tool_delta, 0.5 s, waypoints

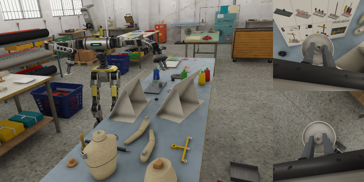R -698 519 1909, -31 93 -21, -56 0 83, 22. L 194 440 1562, 31 74 -59, -89 0 -46, 22. Base. Camera 712, -2 37 93, 100 6 0

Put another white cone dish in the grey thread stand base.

R499499500500500499478 L500498500501500499478 B499500623
